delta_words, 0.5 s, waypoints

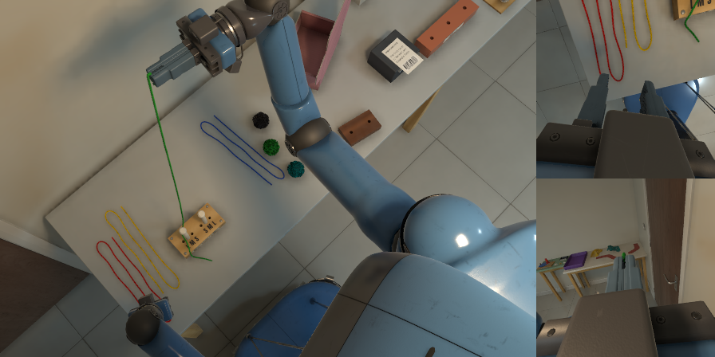R -177 744 408, -79 -1 -62, -62 0 79, 2. L -293 1398 93, -9 96 26, 94 0 34, 42. Base. Camera 2366, 0 95 30, 100 0 0

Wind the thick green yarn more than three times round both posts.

R right 60 down 80 near 50 tipaway 0 close 2 L near 1 B500500500
